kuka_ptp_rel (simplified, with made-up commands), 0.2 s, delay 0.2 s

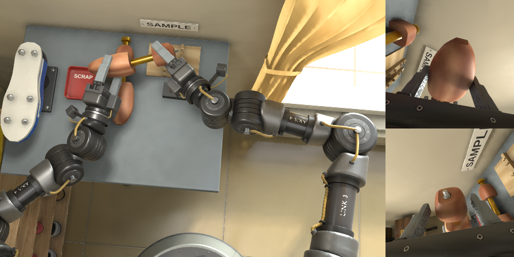R joints 77 33 -86 103 -8 -42 -9, 708 -64 178, 86 46 -23, -15 -21 -97, 74. L joints 63 31 -83 100 21 -37 -15, 710 63 150, 89 -45 -3, 14 21 97, 70. Torso joints 681. Base. Camera 255 -38 1286, 22 -6 -97, -20 -98 1

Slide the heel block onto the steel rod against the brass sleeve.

R: PTP_REL {A1 -0.21, A2 2.96, A3 0.51, A4 5.33, A5 -0.82, A6 -2.32, A7 0.70}
L: GRIP(60.5)
